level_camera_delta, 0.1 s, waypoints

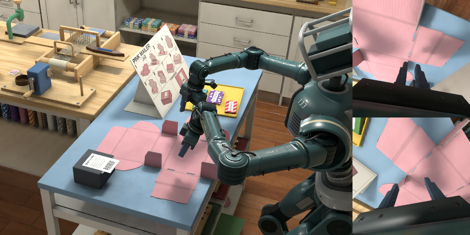R 77 1079 1642, -16 99 1, 62 11 -78, 68. L 52 1088 1405, -35 93 13, -27 3 -96, 19. Base. Camera 1199, 1 56 83, 100 -3 0

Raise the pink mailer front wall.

R516496496508471501514 L538503496502500511505 B500500500
